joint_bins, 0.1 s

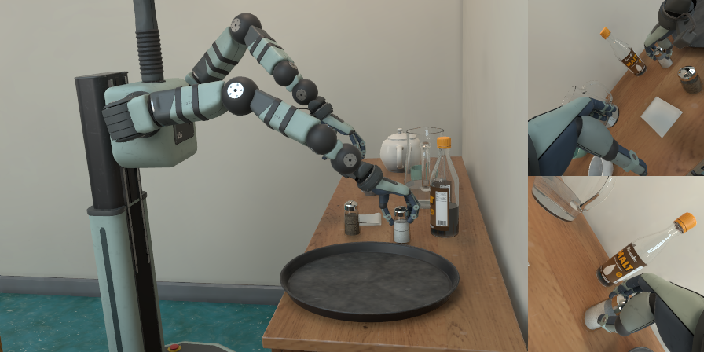R joints 103 -6 -24 52 -29 0 7, 727 -176 857, 16 5 -99, 94 30 17, 29, tips 13 18 104, 17 58 105, 3 61 105, -11 55 102. L joints 138 -6 33 94 32 -7 9, 573 29 966, 0 0 -100, -100 0 0, 81, tips 13 10 103, 18 -89 104, 3 -89 105, -11 -90 102. Torso joints 692. Camera 772 -1502 1295, -26 94 -23, 97 25 -8

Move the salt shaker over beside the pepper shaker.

128 128 128 128 128 128 128 45 128 128 128 128 128 128 128 128 128 128 128 128 128 128 128 128 128 128 128 255 128 128 128 128 128 128 128 128 128 128 128 128 128
